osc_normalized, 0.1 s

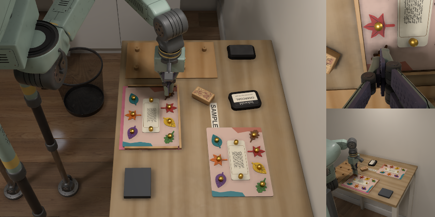R 570 52 38, 0 0 -100, -100 5 0, 0. Base. Camera 547 -791 1016, 0 61 -79, 100 0 0

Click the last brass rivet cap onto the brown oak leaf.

[0.000, 0.000, -0.019, 0.000, 0.000, 0.000, 1.00, 0.000, 0.000, 0.000]
